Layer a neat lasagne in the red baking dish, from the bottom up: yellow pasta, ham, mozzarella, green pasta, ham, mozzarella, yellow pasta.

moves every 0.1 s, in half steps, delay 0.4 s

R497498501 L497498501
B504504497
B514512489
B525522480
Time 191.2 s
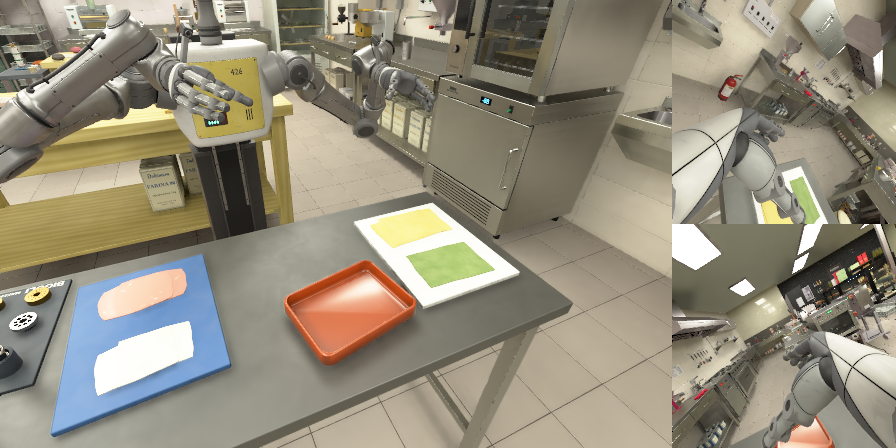C534 R456541409593534485492479403104t509490633i525612635m507613635r489613631e341562405 L552564501504528404402484491104t509510633i525388635m506387635r489387631e528613601

B531527476
B529526477
B520518484
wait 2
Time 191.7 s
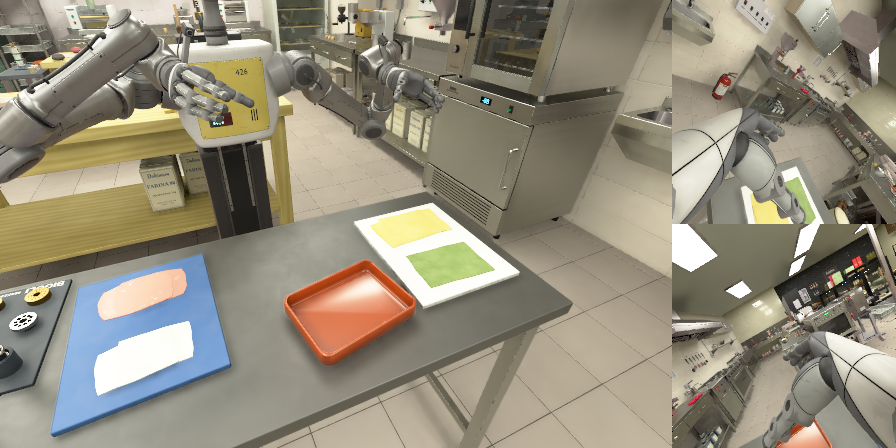C534 R458541404592534481488479403104t509490633i525612635m507613635r489613631e343562404 L558563492500528404401484495104t509510633i525388635m506387635r489387631e537613594

hold
hold
hold
hold
hold
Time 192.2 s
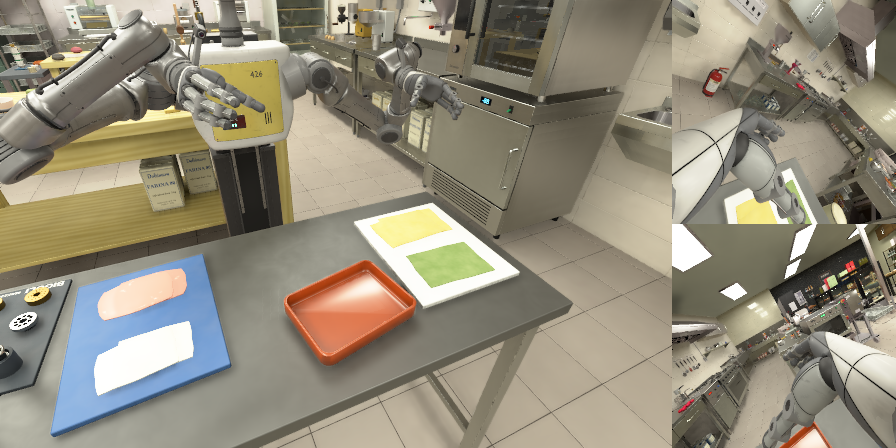C534 R462540399591534477484478404104t509490633i525612635m507613635r489613631e347562404 L565563483496528404401484499104t509510633i525388635m506387635r489387631e550613584

hold
hold
hold
hold
Ri498500500m499490500r500496501
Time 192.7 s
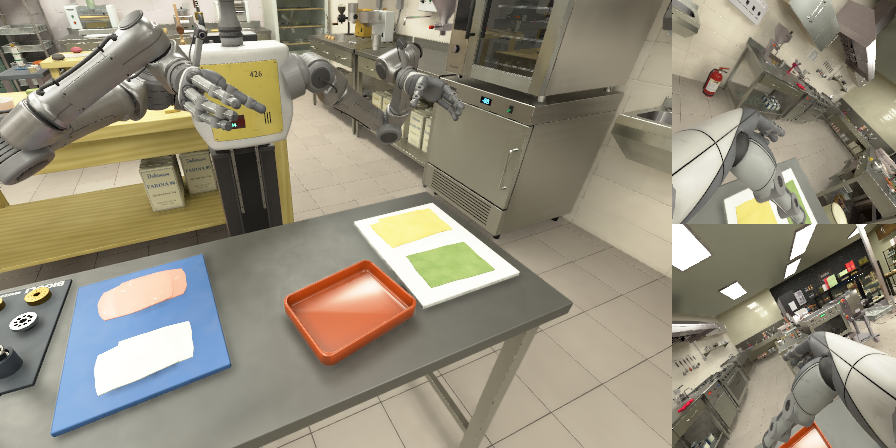C534 R463541399591534478484479404104t509490633i525612635m507613635r489613631e347562403 L566564483496529404401484499104t509510633i525388635m506387635r489387631e550613584

Ri495500500m498463491r499475498
Ri493500500m499442467r499439478
Ri494500499m501450450r500438450
Rm501474461r502463445
Rm501493482r502490464
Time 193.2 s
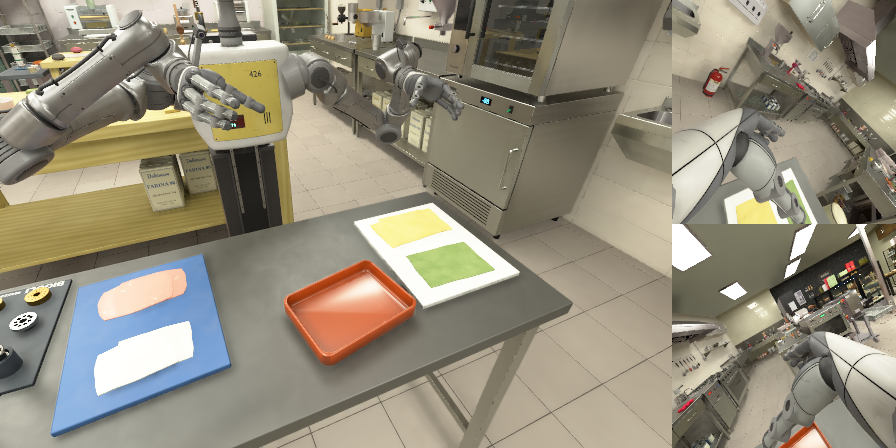C534 R463541399591534478484479404103t509490633i524612635m506606635r489610632e347562403 L566564483496529404401484499104t509510633i525388635m506387635r489387631e549613584

Rm501498493
Rm500500495r500500496
Rm500500496
Li498500500m499510500r500504501
Li495500500m499537491r499525499
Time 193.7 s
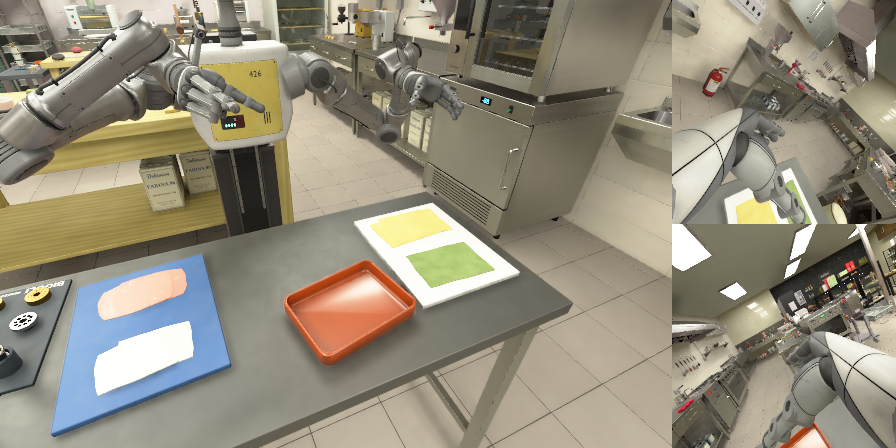C534 R463541399591534478484479404071t509490633i517608636m506547585r489543574e347562403 L566564483496529404401484499104t509510633i525388635m506387635r489387631e549613584

Li493500500m499558467r499561478
Li494500500m501550450r500563450
Lm501526461r502537445
Lm501507482r502509464
Lm501502493r501499488
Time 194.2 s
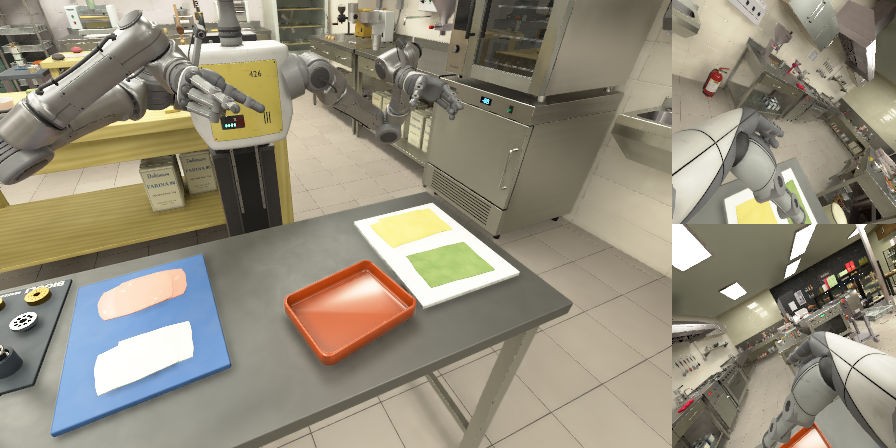C534 R463541399591534478484479404071t509490633i517608636m506547581r489543571e347562403 L566564483496529404401484499093t509510633i521388635m506414631r488405632e549613584

Lm500500495r500500496
Lm500500496
R495500502t501504501i500501500 L496498498t500496500i499507501
R486506498502504501500t501507501i499497500 L495502491503498499500t501493501i499510501
R472516495506510502500t502510501i500494500 L493508480504498500500t502490501i500512501
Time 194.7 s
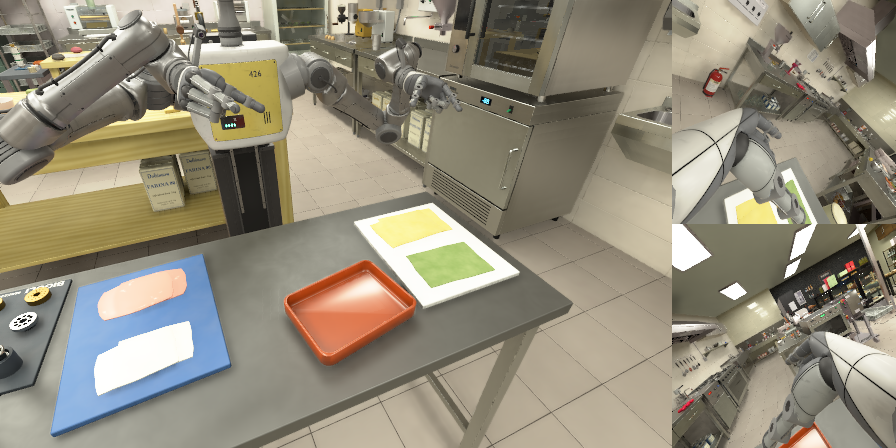C534 R463541399591534478484479404071t509490633i517608636m506547581r489543571e347562403 L566564483496529404401484499073t509510633i517388634m507453583r489456573e549613584

R455528489508514506500t502510500i500491500 L489512469507496499500t501490500i500510500
R443536486509518508500t502509499i500491499 L487516460509494499500t502489500i500510497
R435544485511522509500t502509497i500490496 L484522450512494498500t502490497i500510494
R432546482514524508500t502509494i500490493 L485526444513492499500t502490494i500510491
R430548481515526511500t503510491i500490490 L484526441516492498500t502491490i500510491e548458433
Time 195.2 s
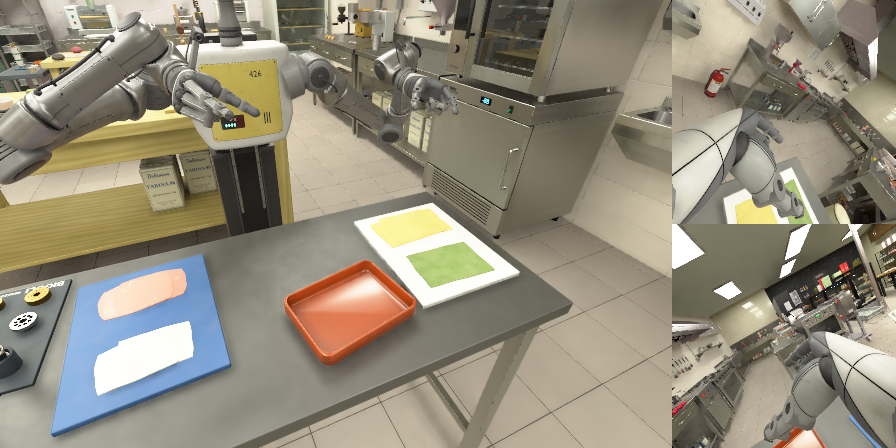C534 R459544398590536474480481404059t510499634i516602636m506547581r489543571e346562404 L565565479498531405401484497058t510501634i516400635m507453581r489456572e551612583

R427548482515526511500t502510491i500491492 L480528439516492498500t503491491i501510494e553434438
R427548482513526510500t502505495i500496495 L478530440516492498500t502491494i500504497e554422440
R428546480513526510500t500502497i500496498 L476532444517490501500t500498498i500503500e551422432
R430546481515524511500t500500499 L475534446517490501500i500501500e539432419
R430548481515524511500 L473536447518492499500t500501500e526446409
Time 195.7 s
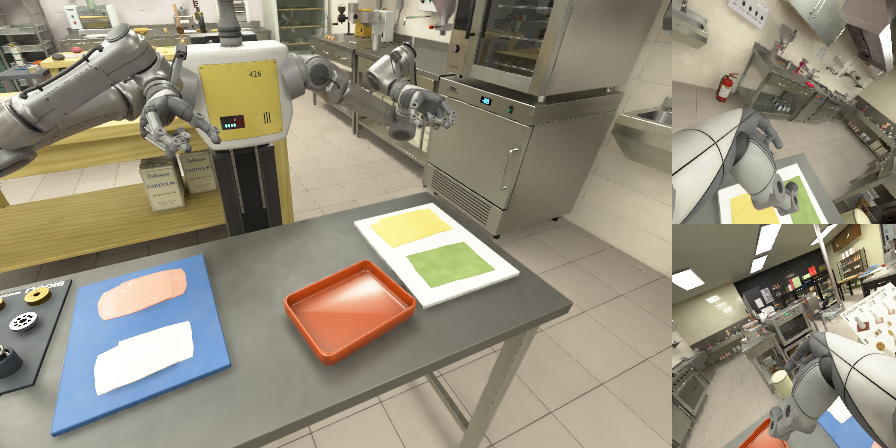C534 R441557392579547461461490408034t514515626i517585627m506547581r489543571e335562408 L562573465504542409402486489033t514484626i516418625m507453581r489456572e561605569

R430548481513526510500t500502500e462478523 L467536451518492499500t500498500e517458403
R432548482513526510500t500501501e465472522 L463536458520490500500t501496500e512464401
R435542483513524510500t500505500i501495499m500500499r500500499e470488520 L461534464520492500500t500501500e512436405
R439540485513522510500t500501500i500499500r501500500 L460534466518492499500t500497499i501505499m500500499r500500499e516384407
R440540483512520507500t500499500i500499500e474484519 L462534471520492500500t500498500i500500501e506358405
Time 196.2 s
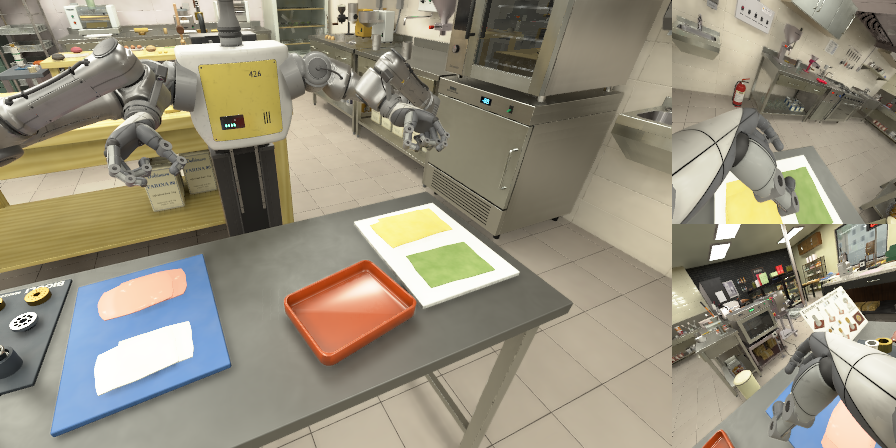C534 R421571386565559451442497419028t514519622i517579623m506547581r489543571e324562414 L556583449513554417403490478027t515481622i517422623m507453581r489456572e573587550

R438542482512522507500t500501500i499502501e472474519 L463534475522490500500t500496499i500503499e491366398
R435542483513524510500m500500501 L459536478522488499500t500499500i499498500
R434544483513524510500i500501500r499500500 L456538481524488499500i500498500m500500501r500500501e459410387
R436546481513522510500 L455536483523490501500e454426398
R438542482513522510500 L460530487520492500500e454452415
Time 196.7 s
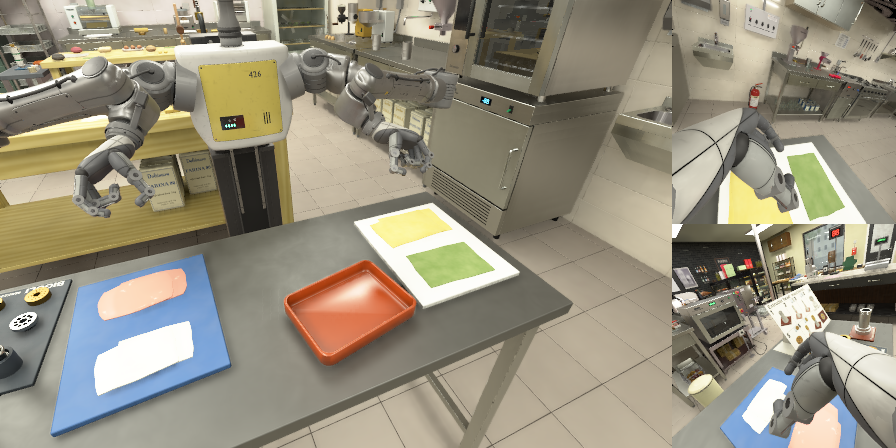C534 R404583381549569447426500433025t515521623i517577623m506547580r490543571e315557420 L546594440521567428405495468022t515477622i517424624m507453580r489456571e576564524

R449534487510520507500 L466526492515494500500e459476433
R465524491508514506500 L476520494511494500500e470488453
R480512496505508504500 L486512498508496501500e478494469
R491504501 L493506501
hold
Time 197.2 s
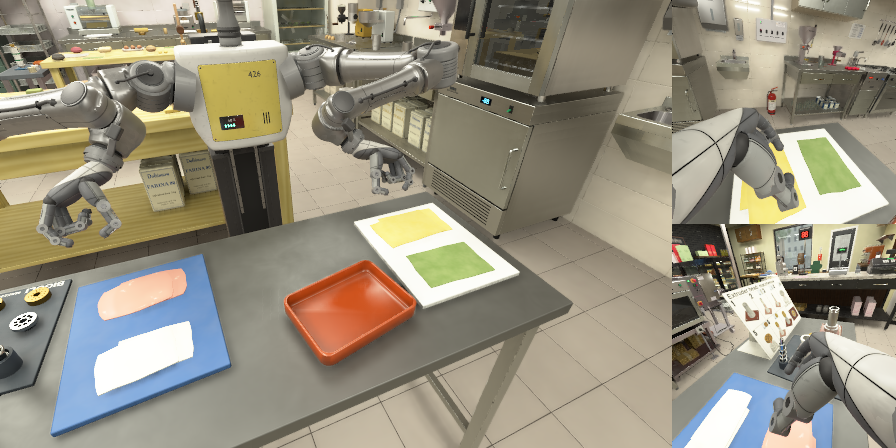C534 R386596375531579447414501450024t515523623i517579623m506547581r489543571e309556425 L535604435528578444409504459023t515476622i517422623m507453581r489456572e566542497

hold
hold
hold
hold
R503496503 L503498503
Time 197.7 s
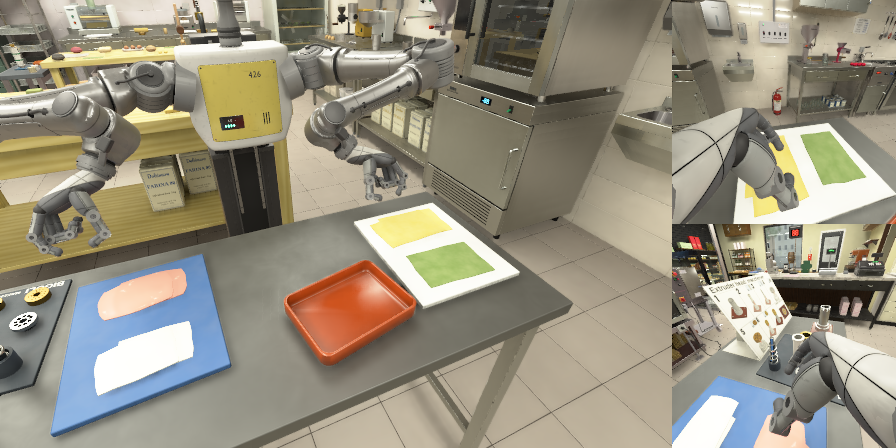C534 R382599374527581448411500454024t515523623i517579623m506547581r489543571e307556427 L533606434529580448410505457023t515476622i517422623m507453581r489456572e561540490

L502498505
hold
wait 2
L501512503e496496494
L503528503e488492486
L504552506500498500500e483496478
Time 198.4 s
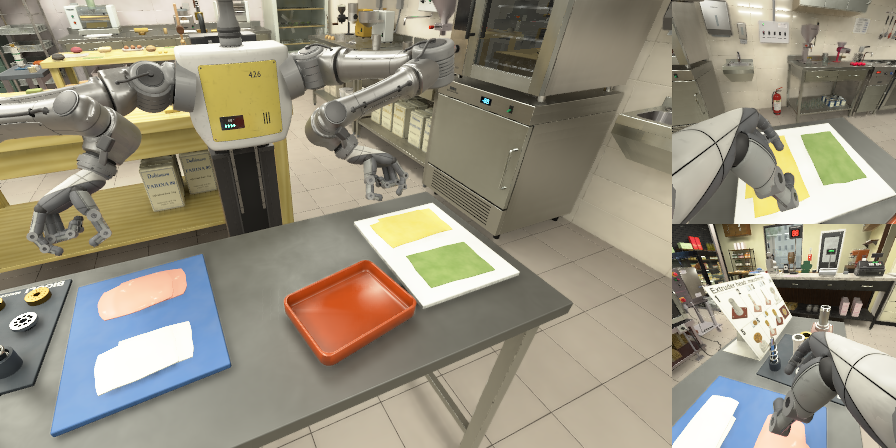C534 R382598374527581448411500454024t515523623i517579623m506547581r489543571e308556426 L533606435529581448410505457023t515476622i517422623m507453581r489456572e561540490

L504570506e481504472
L504572506e477504468
L502564505500500500500e472498464
L500556504e473502467
L500550504e479510474
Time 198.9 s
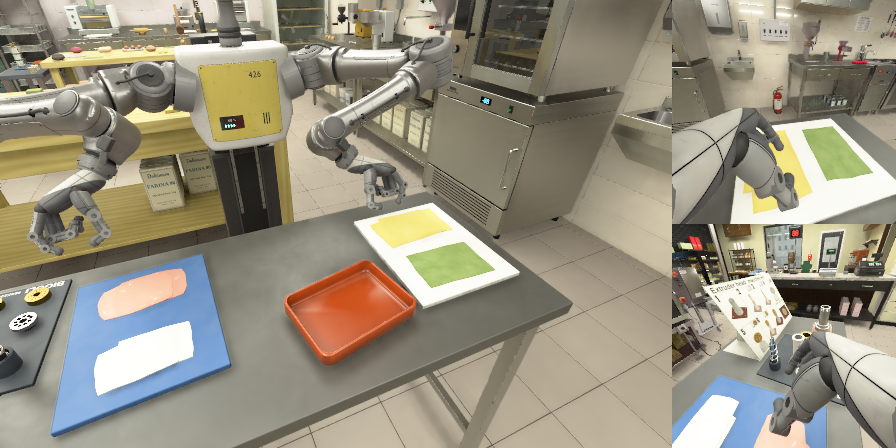C534 R382598374527581448411500454024t515523623i517579623m506547581r489543571e308556426 L533615435530580449410505456023t515476622i517422623m507453581r489456572e559539487

L503540503e487514484
L501526503e490512487
L501518503e496518494
L501514503e499516497
L500510504e497510497
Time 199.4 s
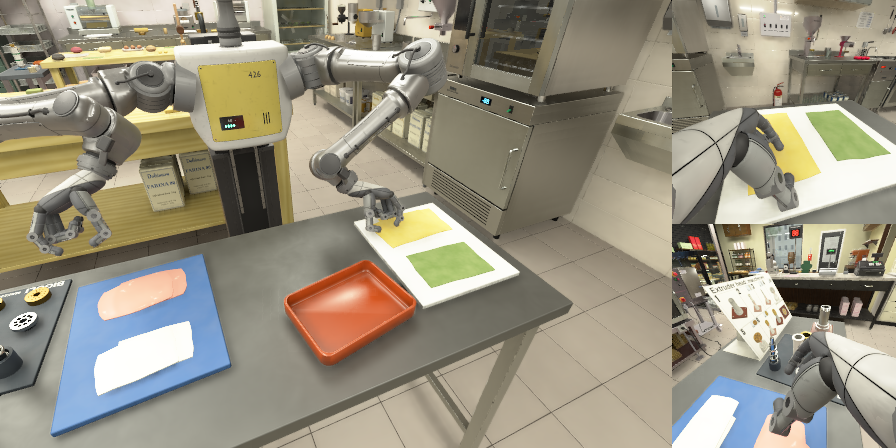C534 R382599374527581448411500454024t515523623i517579623m506547581r489543571e308556426 L534631436530580448410505456023t515476622i517422623m507453581r489456572e553541479

L503510503
L503510503t500501502
Lt499502502i499501500
Lt500500502i500502500
L507506505t500497501i500505500
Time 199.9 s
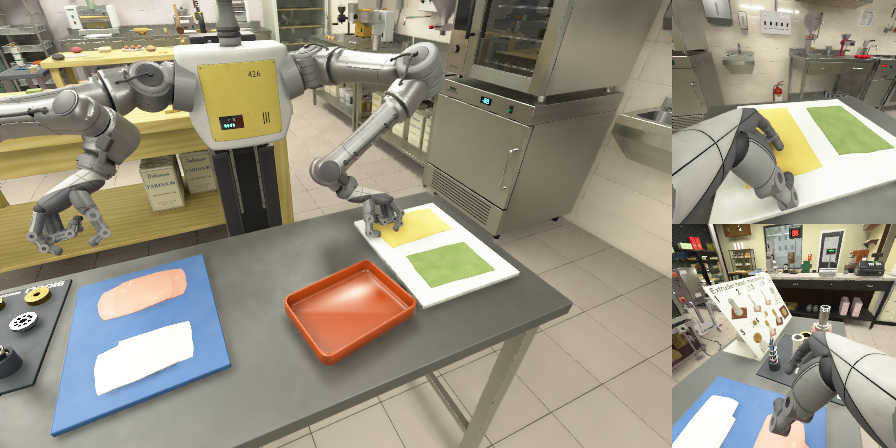C534 R382598374527581448411500454024t515523623i517579623m506547581r489543571e308556426 L534634435530580448410505456022t516475621i517421623m507453581r489456572e552543477

L508504506t500496501
L510504507i500505500
L508504506t500496501i500505500
L508502506t500496501
L508502506i501504501
L508502506t501496500i501504500
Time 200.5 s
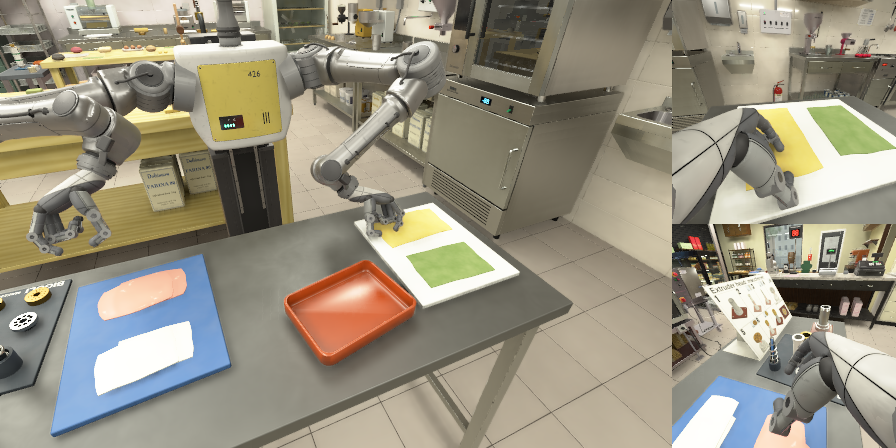C534 R382599374527581448411500454024t515523623i517579623m506547581r489543571e308556426 L534634436530580448410505456019t516474621i517425623m507453581r489456572e552542478

L508502506t501496500i501504500
L508502506t501496500i500505500
L508502506t501496501
L508500506t501496501i500504501
L507500505t500496501i500504501
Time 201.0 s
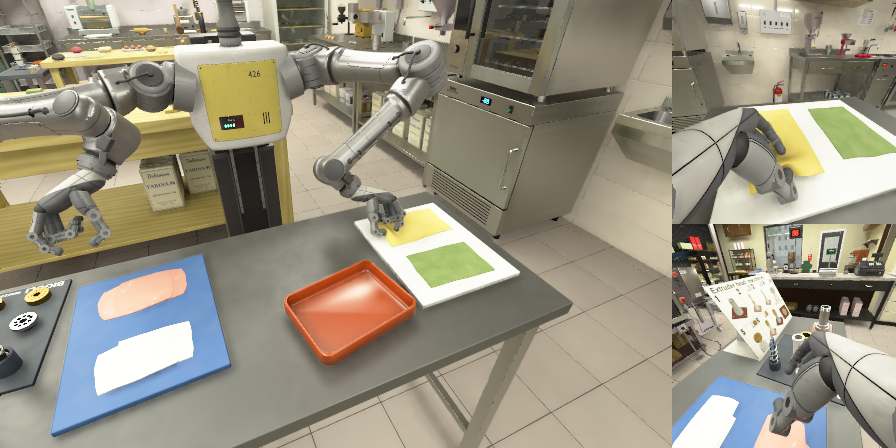C534 R382598374527581448411500454024t515523623i517579623m506547581r489543571e308556426 L536634437530580448410505456011t516469622i519431624m507453581r489456572e553542479

L507500505t501495500i500504500
L507500503t501494500i500505500
Lt501494500i500505500
Lt501494500i501505500
Lt500498499i500501500
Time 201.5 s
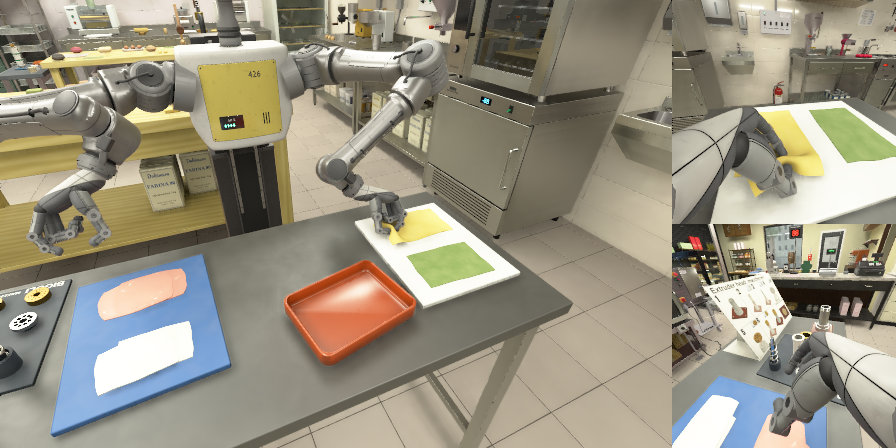C534 R382598374527581448411500454024t515523623i517579623m506547581r489543571e308556426 L538634438530580449410505456002t517464623i519438624m507453580r489456572e554542480

Lt501494498i501505498m500500499r500500499
Lt501490496i501508496m500500497r500500497
L501500503t502488495i502510495m500500496
L501490503t502488495r500500497
L501474503t502488496m500500497r500500497
L502458501499500502500t501489496m500500497r500500497
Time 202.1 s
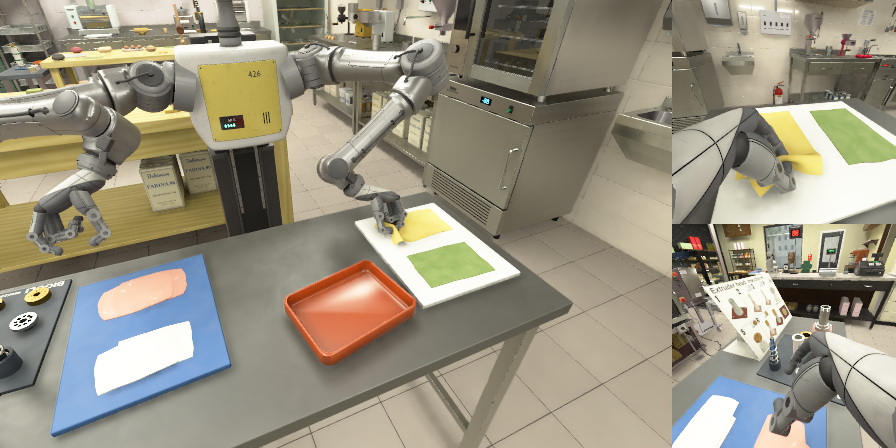C534 R382598374527581448411500454024t515523623i517579623m506547581r489543571e308556426 L538634438530580449410505456000t518460623i519441624m507453580r489456572e555542481

L500446500t501489496m500500497r500500497
L498430495497500503500t501489496m500500497r500499497
L498418490t501489496m500500497r500499497
L497410486498500504500t501489496m500500497r500499497
L497408486498500504500t501489496m500500497r500499497
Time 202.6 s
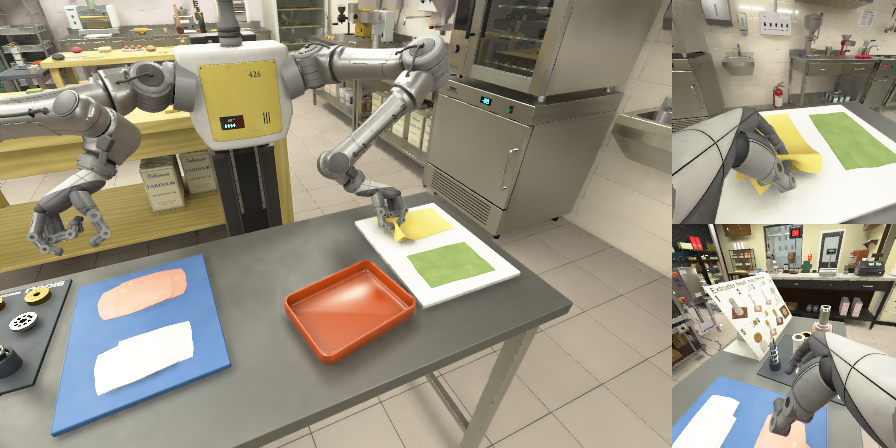C534 R382598374527581448411500454024t515523623i517579623m506547581r489543571e308556426 L539629438530581449410505456000t518459623i520442624m507453575r489456567e556538483

L497410486t501489496m500499497
L498414488498500504500t501489496r500499498
L498434490t501489496m500499498r500499499
L501456494t501489496m500499499
L501478498t501489495
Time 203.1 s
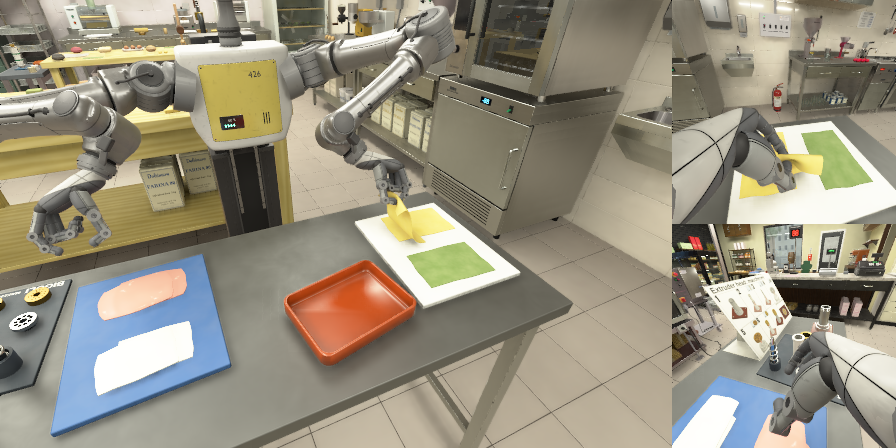C534 R382598374527581448411500454024t515523623i517579623m506547581r489543571e308556426 L538608434527580447410502456000t518459623i520442624m507453570r489455562e557523490

Lt501489495
Lt501489496
Lt501489496
Lt501489496
Lt501489496
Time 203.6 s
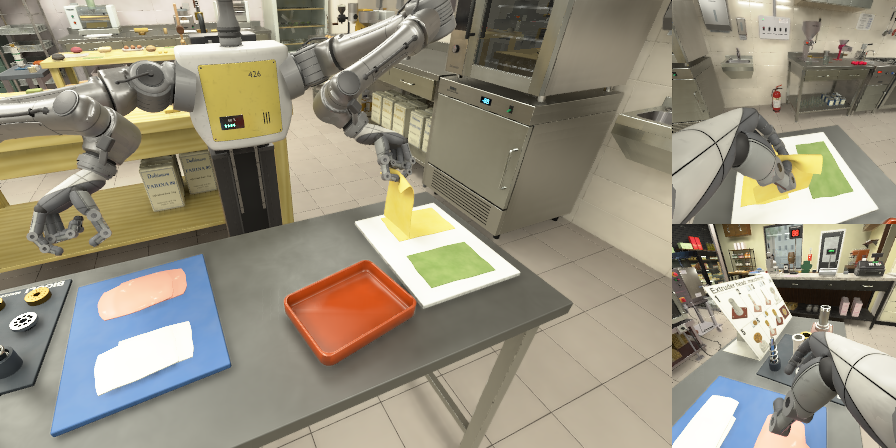C534 R382598374527581448411500454024t515523623i517579623m506547581r489543571e308556426 L537592432526581447410500456000t518459623i520442624m507451567r489454560e557515495

L498500490498498499500t501489496e492496488
L494500473498496499500t501489496
L487498444500494500500t501489496
L481498418499492502500t501489496
L478498404499490502500t501489496
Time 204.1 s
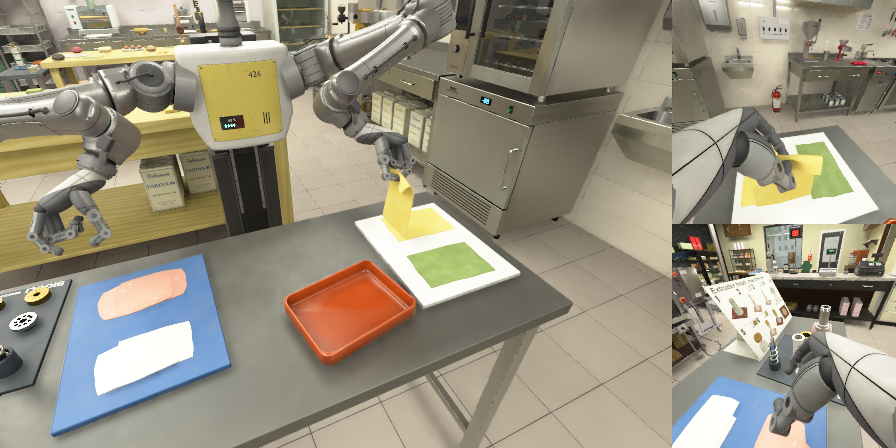C534 R382598374527581448411500454024t515523623i517579623m506547581r489543571e308556426 L537593432526581447410500456000t518459623i520442624m507451567r489454560e557515495

L477498401498490499500t501489496
L477498401498490499500t501489496
L477498401497490501500t501489496
L480510415497492501500t501489496
L481524433498496499500t501489496
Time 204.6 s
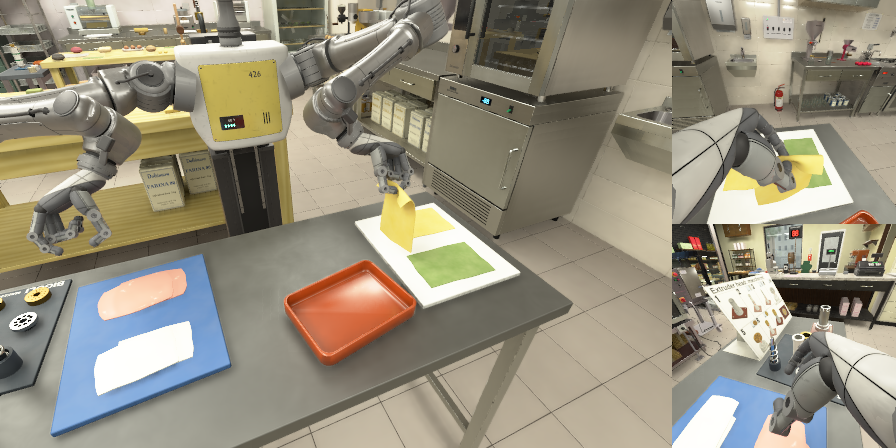C534 R382598374527581448411500454024t515523623i517579623m506547581r489543571e308556426 L533593414529581449413499450000t518459623i520442624m507451567r489454560e548517482

L485540459498498499500t501489496
L489552480t501489496
L486554487t501489496
L474550485t501489496
L462542477t501489496
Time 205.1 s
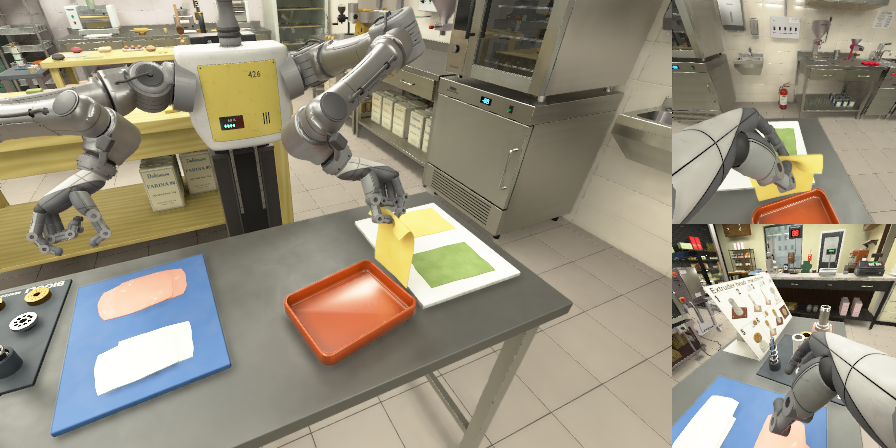C534 R382599374527581448411500454024t515523623i517579623m506547581r489543571e308556426 L527595390533581452418500443000t518459623i520442624m507451567r489454560e532525465

L453536471t501489496
L451534468t501489496
L452534469t501489496
L457534473t501489496
L461534475t501489496
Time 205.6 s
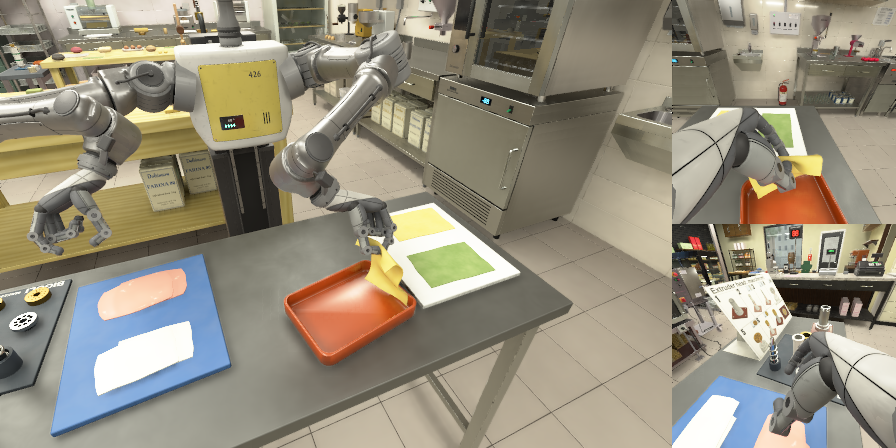C534 R382598374527581448411500454024t515523623i517579623m506547581r489543571e308556426 L521609384534581451418499442000t518459623i520442624m507451567r489454560e524535458

L460534476t501489496
L460536476t501489496
L467530480t501489496
L474524485t501489496
L485514494t501489496
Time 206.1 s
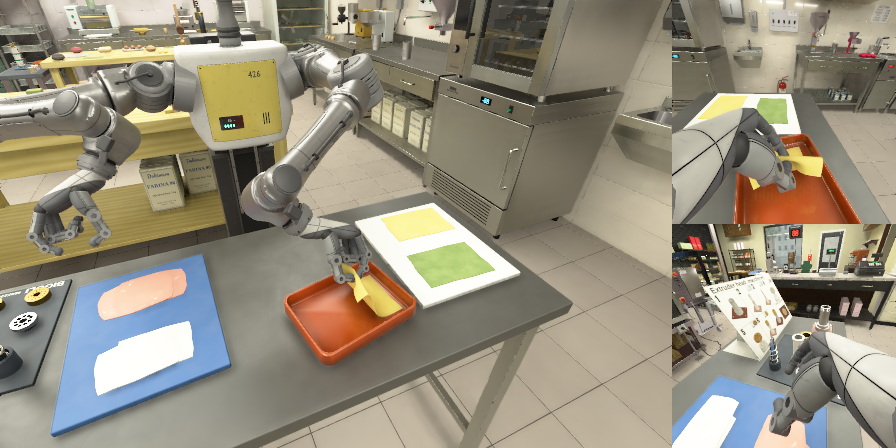C534 R382598374527581448411500454024t515523623i517579623m506547581r489543571e308556426 L509619375534581451418499442000t518459623i520442624m507451567r489454560e510545451

Lt501489496
Lt501489496
Lt501489496
Lt501489496
Lt501489496
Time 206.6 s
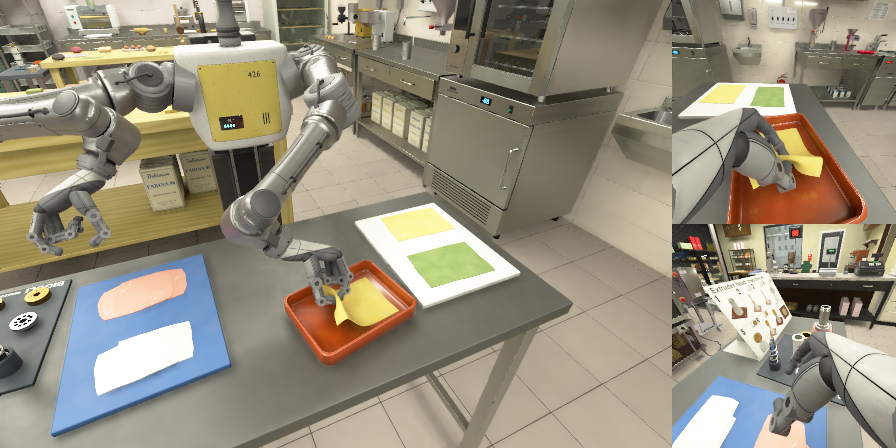C534 R382599374527581448411500454024t515523623i517579623m506547581r489543571e308556426 L500627369534581451418499442000t518459623i520442624m507451567r489454560e498553448

Lt501489496
L501496503t501489496
Lt501489496
Lt501489496
Lt501489496
Lt501489496
Lt501489496
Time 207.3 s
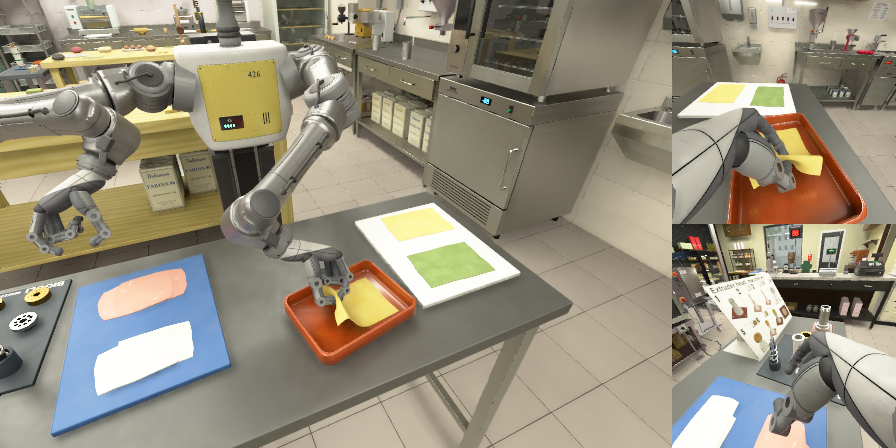C534 R382598374527581448411500454024t515523623i517579623m506547581r489543571e308556426 L500626369534580451418499443000t518459623i520442624m507451567r489454560e498553448

R501500503 Lt501490496i501508496m500500501r500500501
R501506503 Lt499500498i499499498m500501504r500501504
R503510503 L500496504t498512499i498486499m500500507r500503507
R503512503 Lt497518500i497481500m500501510r500501506
R503514503501498498500 L501490503t497516500i497483501m500501505r500501506
R503520503 L503476503i499492500m500501505r500501505
R501524503501498498500 L504456506498502499500m500500503
R502532501 L509430508498504499500
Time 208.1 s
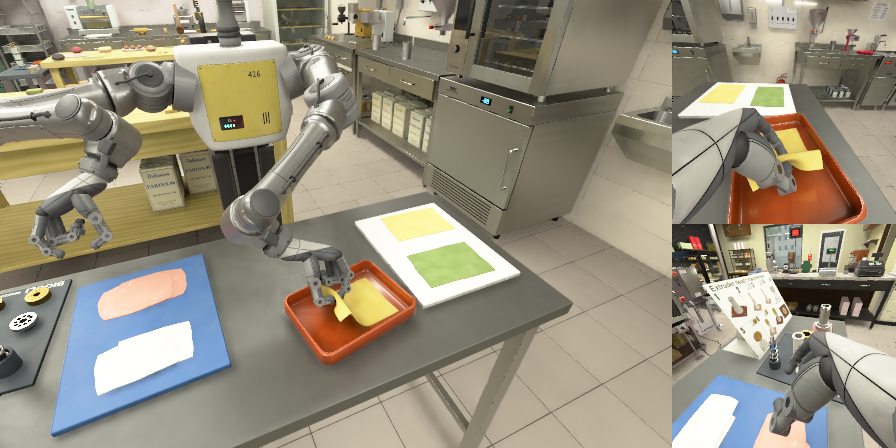C534 R382600374527581448411500454024t515523623i517579623m506547581r489543571e308557426 L500626369534580451418499443006t517465622i519434623m507452573r489456565e498553448

R504536502501498498500 L522416516498506499500
R504536502501498498500 L548424529498506499500
R503534503501498498500 L573446542500506500500
R503532503 L590470549500506500500
R504532502501498498500 L597486552500506500500
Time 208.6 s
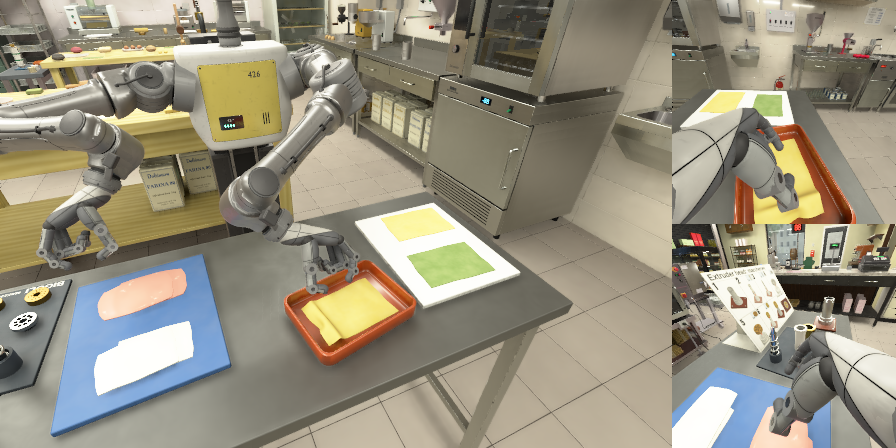C534 R383608374529581449412502453024t515523623i517579623m506547581r489543571e308560427 L502615370533580449417499444024t515477622i517422623m507453580r489457571e502546449

R502532501 L596492554500506500500
R501530503 L596492554498504499500
R501528503 L596492554499504497500
R501526503 L596492554501504498500
R501526503501498498500 L596492554500506500500
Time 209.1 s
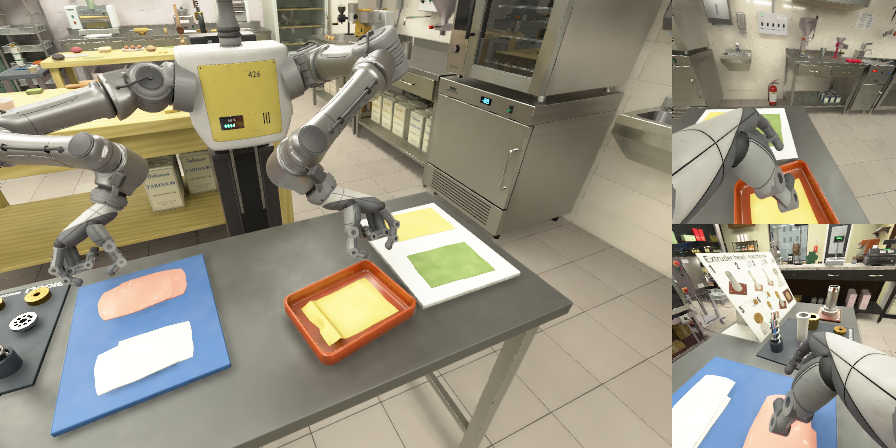C534 R383618374531581451413504451024t515523623i517579623m506547581r489543571e307565427 L523605381530579446413499450024t515477622i517422623m507453580r489457571e524532459

R501524503 L596492554500506500500
R501524503 L596492554498504499500
R501522503 L596492554498504499500
R499516502 L596492554501506498500
R499512502 L596492554501506498500
